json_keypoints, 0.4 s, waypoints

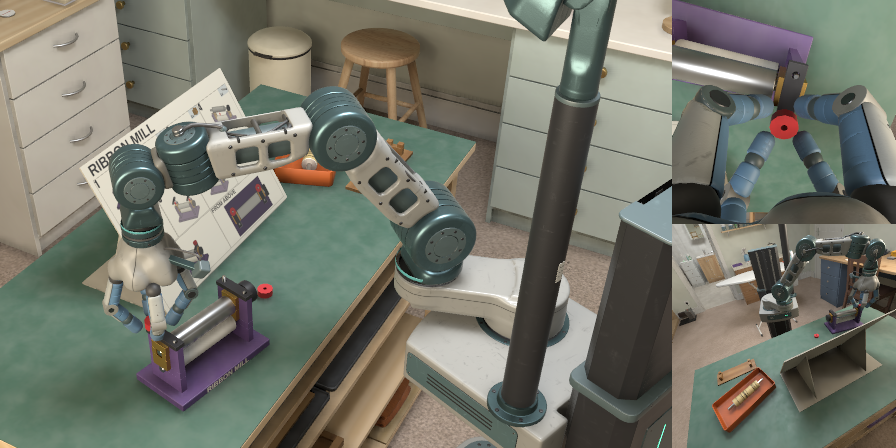R 379 515 135, 0 0 -100, 39 92 1, 34, tips 0 -27 158, 27 0 157, 0 26 157, -27 0 157. Base. Camera -579 1028 1090, 59 -55 -59, -67 -74 2
{"arm": {"points": [378.4, 515.0, 255.3, 368.4, 490.4, 135.1, 389.4, 540.5, 135.4], "thumb": [0.0, -27.0, 157.7], "index": [26.6, 0.0, 157.5], "middle": [0.0, 26.4, 157.0], "ring": [-26.9, 0.0, 157.1]}, "base": [0.0, 0.0, 0.000]}

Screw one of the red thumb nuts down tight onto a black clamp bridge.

{"arm": {"points": [379.0, 515.4, 255.0, 393.1, 492.1, 135.1, 364.9, 538.4, 135.0], "thumb": [0.0, -26.9, 157.8], "middle": [0.0, 25.7, 157.0], "ring": [-26.5, 0.0, 157.1]}}
